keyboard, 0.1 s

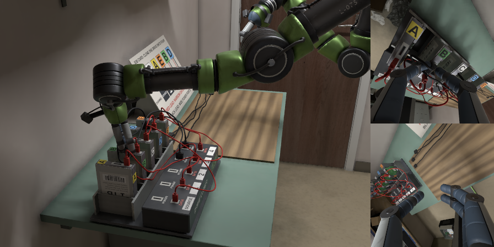R 214 368 1379, -33 92 -19, 70 38 60, 32, tips 0 -25 145, 12 24 146, -12 24 147. L -170 503 952, 10 97 20, -32 -16 93, 24, tips 0 15 146, 12 -12 147, -12 -42 147. Base. Camera 690, -1 43 90, 100 2 0

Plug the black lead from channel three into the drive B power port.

R> x1 L> x1
